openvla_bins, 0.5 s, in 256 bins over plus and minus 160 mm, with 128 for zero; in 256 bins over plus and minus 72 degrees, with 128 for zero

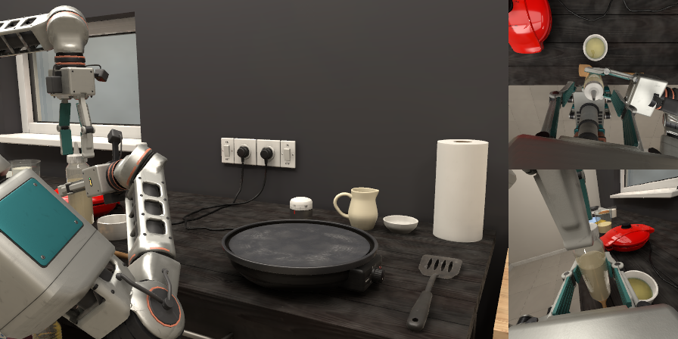R -407 43 1095, -73 16 66, 65 -14 75, 49. L -400 -46 1076, 2 99 16, 74 10 -67, 85. Camera 355, -1 -99 -16

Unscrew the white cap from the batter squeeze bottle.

128 128 128 128 128 128 69 128 130 128 128 128 128 150
